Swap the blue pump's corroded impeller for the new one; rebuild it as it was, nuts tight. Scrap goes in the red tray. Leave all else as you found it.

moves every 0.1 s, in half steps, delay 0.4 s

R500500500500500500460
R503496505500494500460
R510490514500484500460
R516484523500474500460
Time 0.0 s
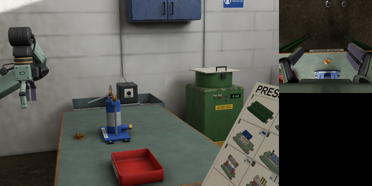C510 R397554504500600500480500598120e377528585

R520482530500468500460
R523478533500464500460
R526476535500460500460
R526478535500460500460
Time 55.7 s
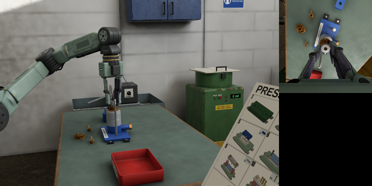C510 R473555524500600500583500556027e400518570

R505446505500504500500
R521444517500528500500
R539458531500556500500
R555480546500576500500
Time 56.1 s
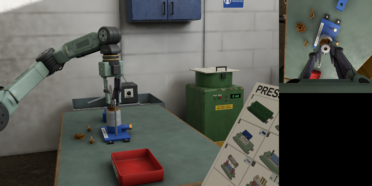C510 R473554524500600500582500557027e400518569

R563494552502586499500
R566500555502592499500
R567504553502594499500
R563510550501592498500
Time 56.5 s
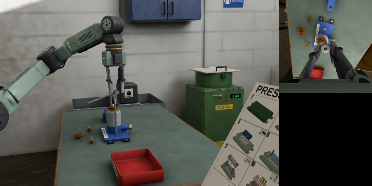C510 R479543529500600499595500532027e406518565

R555520546501592498500
R548536541501590498500
R542554535501586498500
R529576523502578499500
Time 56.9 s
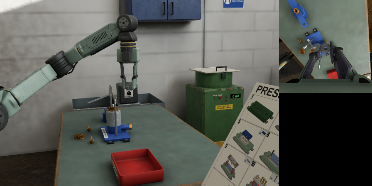C510 R493544540499600499594501465027e416523560

R518594514500570500500
R508604506500566500500
R502604501499562498500e485548539
R500594500499554498500e481532532
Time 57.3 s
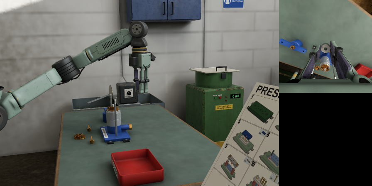C510 R503553548500600500554500416027e421530559

R498580501498546501500e486530524
R500560500498530501500
R500542500500514500517
R500518500
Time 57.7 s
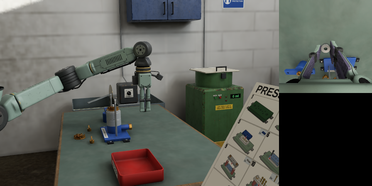C510 R505575550500600501509501400027e419540566

R500504500
hold
hold
hold
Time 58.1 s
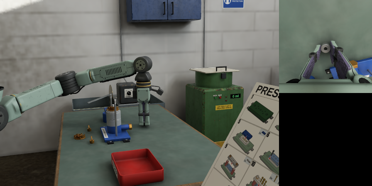C510 R504587550500600500490500401031e418544569

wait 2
R500472500500508500500
R500442500500516500500
R499414498500524500500
R499402498500530500500
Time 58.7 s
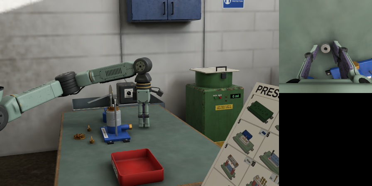C510 R504587550500600500490500400044e418544569

R498394499500532500500
R495394495500534500518
R481402484500540500500
R463414470500548500500
